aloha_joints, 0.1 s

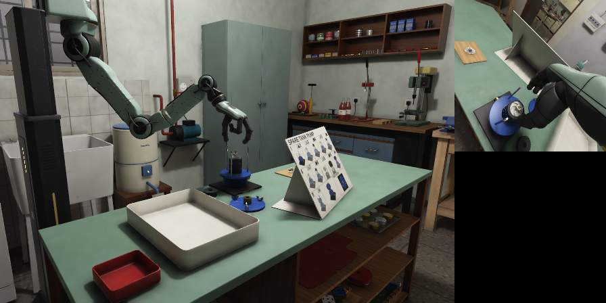R joints 44 31 98 -12 -94 16, 528 -474 222, 0 0 -100, 42 -91 0, 69, tips 19 12 149, 30 100 150, 8 101 150, -13 48 80. Torso joints 682. Base. Camera -359 -1410 457, 65 73 -22, 75 -67 0
[0.775, 0.536, 1.717, -0.215, -1.637, 0.282, 0.60, 0.019, 0.012, 0.149, 0.030, 0.100, 0.150, 0.008, 0.101, 0.150, -0.013, 0.048, 0.080, 0.682, 0.000, 0.000, 0.000]

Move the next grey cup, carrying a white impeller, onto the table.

[0.775, 0.522, 1.704, -0.214, -1.611, 0.288, 0.61, 0.020, 0.012, 0.149, 0.030, 0.100, 0.150, 0.008, 0.101, 0.150, -0.013, 0.049, 0.079, 0.682, 0.000, 0.000, -0.001]
